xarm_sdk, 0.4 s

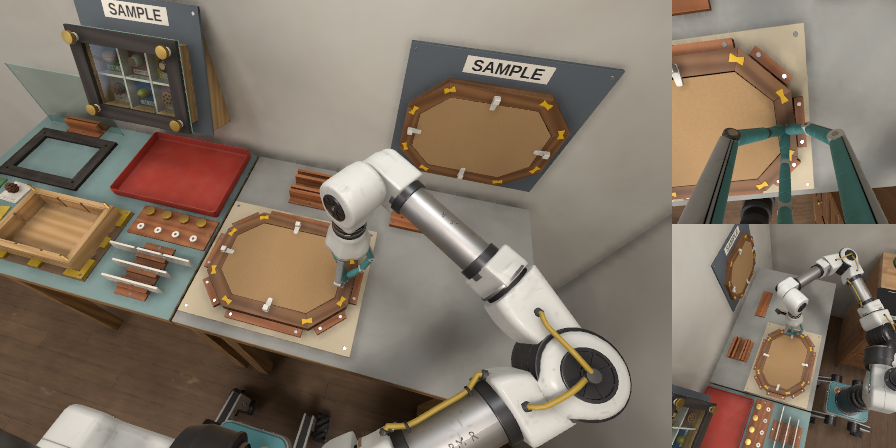R 492 -186 902, 1 0 -100, -60 -80 0, 0, tips 0 -3 199, 5 5 199, -5 5 199. Base. Camera 185 -238 1583, 53 13 -84, 25 -97 1
arm.set_servo_cartesian([492.3, -185.7, 901.6, -179.8, -0.4, -36.5])
arm.set_gripper_position(0)
arm.move_thumb(0.0, -3.0, 198.7)
arm.move_index(5.0, 4.5, 198.6)
arm.move_middle(-4.6, 4.8, 198.5)
base.move(0.0, 0.0, 0.0)

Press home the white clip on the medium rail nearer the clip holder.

arm.set_servo_cartesian([492.9, -186.1, 906.9, -180.2, -0.1, -36.5])
arm.set_gripper_position(63)
arm.move_thumb(0.0, 11.5, 193.0)
arm.move_index(-12.5, -6.5, 191.0)
arm.move_middle(12.1, -6.4, 190.9)
base.move(-0.6, 0.0, 0.0)
